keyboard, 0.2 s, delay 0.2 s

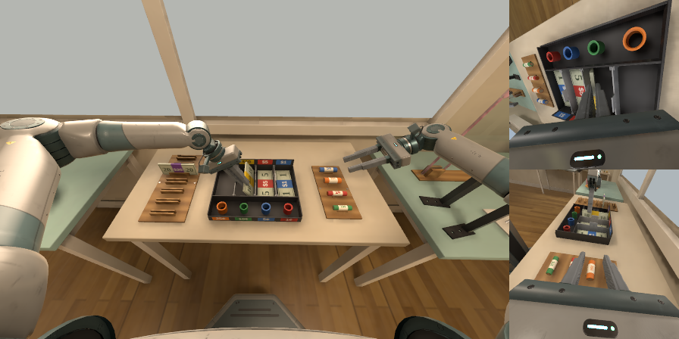R 365 464 464, -87 50 1, 1 0 100, 44. L -40 522 420, 50 87 0, -87 50 2, 7. Base. Head 0 47. Camera 585, 0 73 68, 100 0 0

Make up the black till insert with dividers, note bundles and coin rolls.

L> z37
